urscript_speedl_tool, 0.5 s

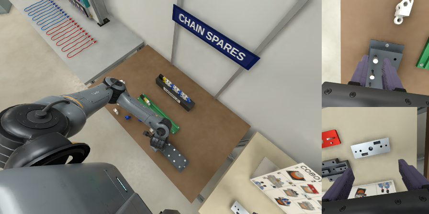R 464 734 -288, 0 100 0, -68 0 73, 94. L -13 855 75, -1 100 0, 71 0 70, 30. Base. Head 47 69. Camera 921, 0 93 36, 100 0 0

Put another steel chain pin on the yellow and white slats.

speedl(in_tool([0.000, 0.000, 0.000, 0.00, 0.00, 0.00]), a=5) # right
rq_move(0) # right
speedl(in_tool([-0.001, 0.000, 0.023, -0.01, -0.01, 0.00]), a=5) # left
rq_move(172) # left
set_base([0.000, 0.000, 0.000])
set_head([0.00, 0.00])
